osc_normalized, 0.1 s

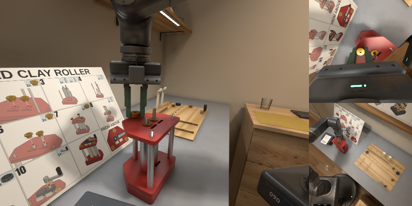R 538 -186 170, 0 0 -100, -100 3 0, 23. Base. Camera 561 151 291, -20 -94 -28, -98 19 4

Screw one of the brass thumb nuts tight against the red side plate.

[-0.003, -0.001, 0.000, 0.008, -0.008, -0.369, 1.00, 0.000, 0.000, 0.000]
